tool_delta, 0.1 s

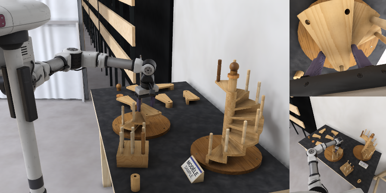R 0 623 1450, -8 99 14, -88 0 -48, 64. Base. Camera 746, 0 36 93, 100 0 0

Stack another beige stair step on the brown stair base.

R500500500500500500508 B500500500
